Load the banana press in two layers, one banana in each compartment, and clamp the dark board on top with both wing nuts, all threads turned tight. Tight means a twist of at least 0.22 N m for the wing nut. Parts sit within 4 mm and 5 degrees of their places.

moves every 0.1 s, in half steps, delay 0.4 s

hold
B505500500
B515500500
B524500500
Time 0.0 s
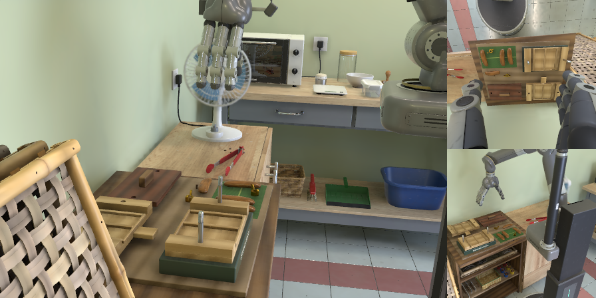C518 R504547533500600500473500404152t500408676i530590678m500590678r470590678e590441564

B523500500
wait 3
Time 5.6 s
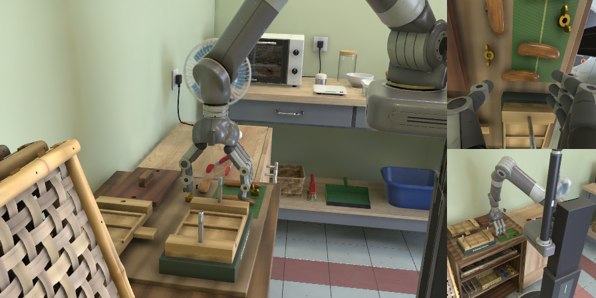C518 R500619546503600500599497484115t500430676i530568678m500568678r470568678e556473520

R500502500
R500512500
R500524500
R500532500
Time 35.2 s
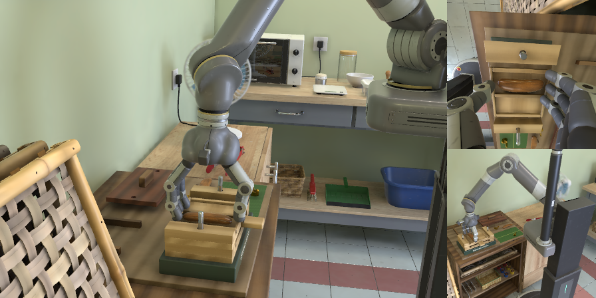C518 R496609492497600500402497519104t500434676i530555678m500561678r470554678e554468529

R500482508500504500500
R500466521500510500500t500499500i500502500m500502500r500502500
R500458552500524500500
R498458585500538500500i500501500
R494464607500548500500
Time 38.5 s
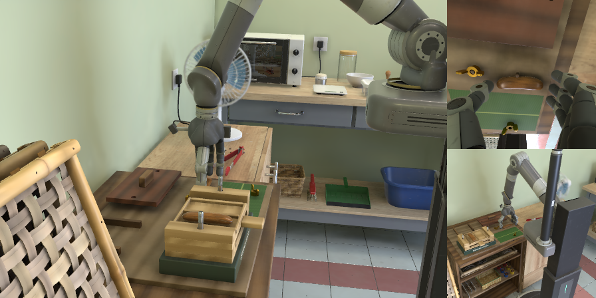C518 R493629586500600503514497599111t500432676i530566678m500567678r470566678e540475564

Rt500508501i500496500m500496500r500495500
Rt500514501i500494500m500492500r500494500
R500504500502500499500
Rt500517500i500491500m500487500r500491500
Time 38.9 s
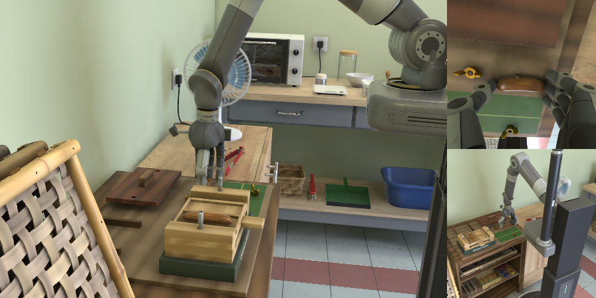C518 R493630586499600502514498599102t500435676i530556678m500560678r470557678e539476565

Rt500516499m500485499
Rt500513499
Rt500509500i500499500m500489500r500499500
R502500501t500505500i500502500m500491500r500502500
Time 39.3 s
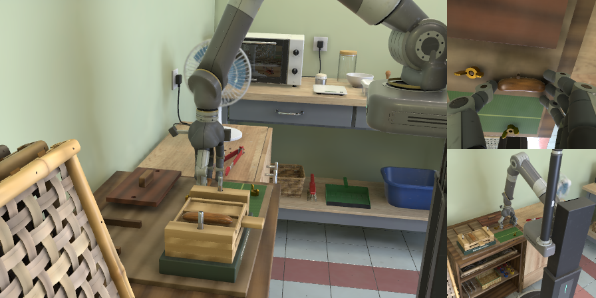C518 R492630586500600502514499599099t500438676i530552678m500560678r470552678e539476565

R502484501t500503500i500503500r500503500
R502460499502498501500t500501500i500504500m500493500
R502428486502492501500t500499500m500494500r500503500
R503406470500484500500
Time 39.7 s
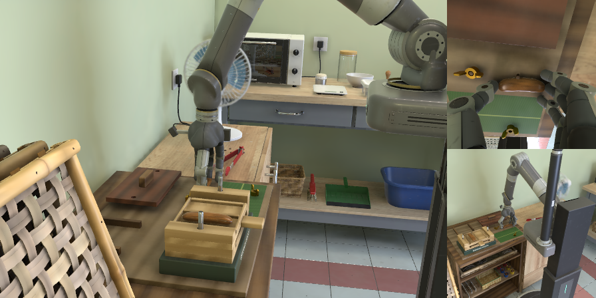C518 R492630586500600502514498599095t500441676i530546678m500559678r470546678e539476565

R504404443501468498500t500501500e559436475
R509414419501454498500i500501500
R510432401501444498500t500504500m500494500r500499500
R509446390501440498500
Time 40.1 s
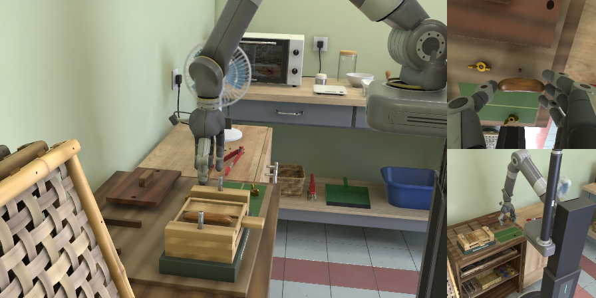C518 R493619584499600503509497600096t500439676i530549678m500558678r470549678e544470562

R510460386501438498500t500505500i500499500
R511470384500436500500
R511478382498434499500t500504500
R511484382499434498500
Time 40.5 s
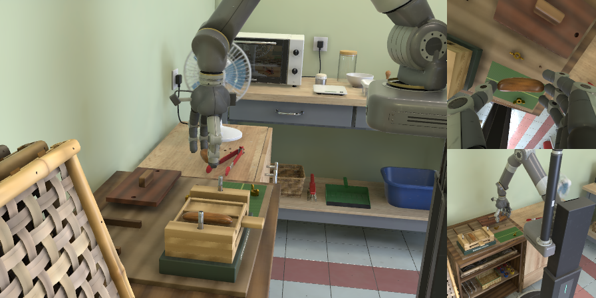C518 R495602565499600503473497596097t500438676i530550678m500558678r470550678e557457556

R509492382501434498500t500503500i500501500
R511500384500436500500
R511512391498440499500r500501500
R509522405498446499500
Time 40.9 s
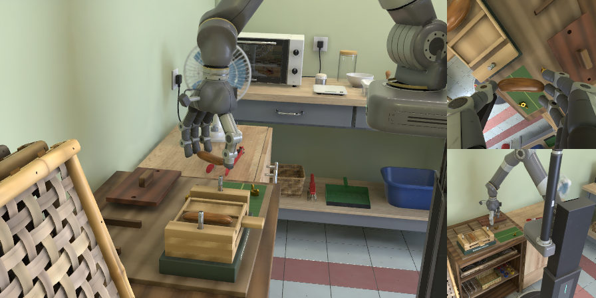C518 R497595540498600502430497572096t500439676i530549678m500558678r470549678e564453550

R506530437498464499500t500503500
R503534468498482499500
R500522492
hold
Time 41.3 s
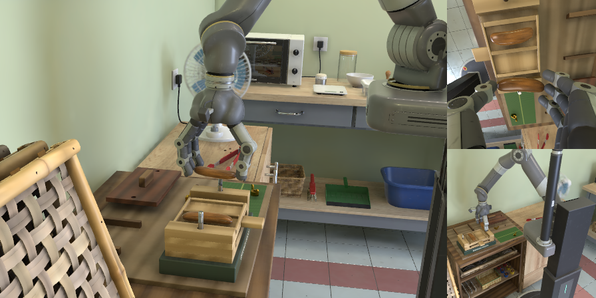C518 R499596515498600501405497531097t500438676i530550678m500558678r470549678e563455543

hold
hold
R498516499r500499500
R496532499
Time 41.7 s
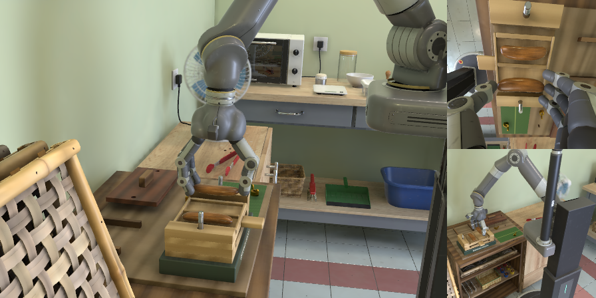C518 R500602508498600501402498518097t500438676i530550678m500558678r470550678e559459539

R498534501501500502500
R499526502m500495500
R502516501500500500500t500501500m500498500
Rt500499500i500501500m500501500r500501500
